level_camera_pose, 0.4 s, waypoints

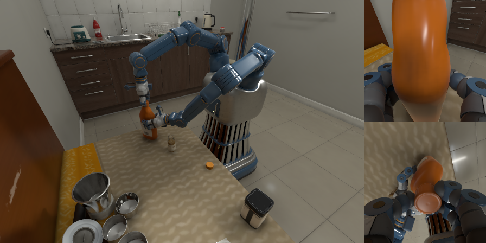R -210 430 812, 0 100 1, -8 -1 100, 27, tips 0 -25 115, 20 21 115, -11 28 117. L -196 553 810, -88 28 37, 39 0 92, 53, tips 0 38 115, 16 -38 118, -15 -38 118. Camera 681, -1 57 82, 100 1 0
R448608453500600501492499600027t500500500i500500500m500500500 L451638453412528537539500592053t500500500i500500500m500500500

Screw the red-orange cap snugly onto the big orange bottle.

R447609453500600502506498600011t500513494i484494497m498485495 L450638452411528536537500593039t500486497i499515496m498515494
